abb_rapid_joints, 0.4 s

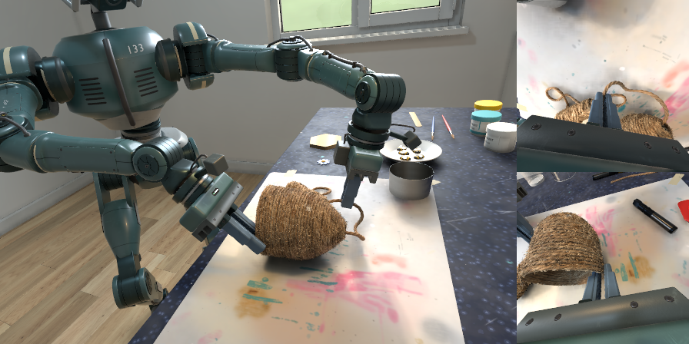R joints 78 -2 -88 55 -109 40 -169, 624 158 55, 45 55 -70, 77 -64 -1, 8. L joints 86 38 -92 41 103 -91 -116, 582 359 45, -12 -21 -97, 87 -50 0, 4. Torso joints 272. Camera 1018 48 388, -85 27 -45, 36 92 -12
T_ROB_R: MoveAbsJ [77.9,-2.3,-88.0,54.6,-108.7,40.3,-168.8], vmax, fine, tool0;
T_ROB_R: g_MoveTo 7.7;
T_ROB_L: MoveAbsJ [85.7,37.5,-91.9,41.4,103.5,-90.6,-116.4], vmax, fine, tool0;
T_ROB_L: g_MoveTo 3.7;
Set_torso [271.6];

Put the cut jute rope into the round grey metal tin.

T_ROB_R: MoveAbsJ [77.9,-2.6,-88.0,54.3,-108.7,40.3,-168.8], vmax, fine, tool0;
T_ROB_R: g_MoveTo 8.1;
T_ROB_L: MoveAbsJ [88.6,37.6,-92.3,41.0,100.2,-90.0,-114.9], vmax, fine, tool0;
T_ROB_L: g_MoveTo 3.6;
